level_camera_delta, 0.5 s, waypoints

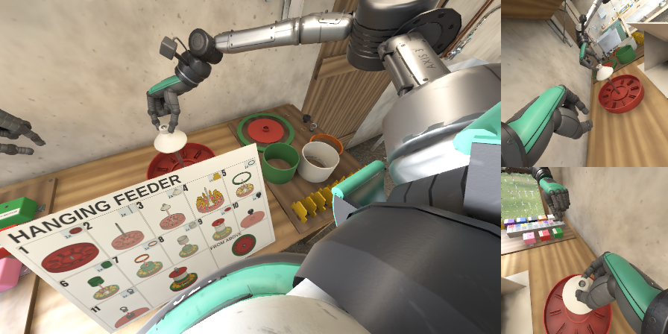R -224 303 361, -15 87 -48, -95 1 30, 12, tips 14 28 124, 15 64 125, 6 45 62, -10 43 56, -22 42 50. L -476 279 260, 25 94 23, -70 34 -62, 5, tips 15 -33 125, 16 -61 126, 6 -44 75, -10 -40 66, -22 -39 60. Base. Head -31 50. Camera 520, 2 80 60, 100 -3 0

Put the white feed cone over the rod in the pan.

R500595499500500500488t502518495i502483495m500500500r500499500l500500501 L500500500500500500499t500500500i500500500m500500499r500500500l500500500 B500500500
